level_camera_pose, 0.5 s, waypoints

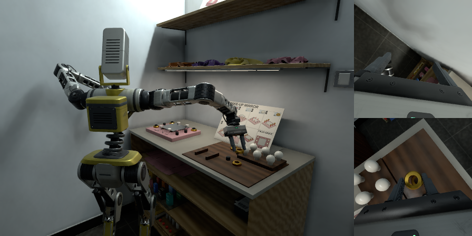R 319 399 1008, 13 85 -51, -97 0 -25, 47. L -566 325 1504, -30 94 16, 47 0 88, 110. Base. Camera 493, 0 22 97, 100 1 0
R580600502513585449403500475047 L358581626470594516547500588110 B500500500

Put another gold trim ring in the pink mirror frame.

R575598546539585465434500425037 L359581626
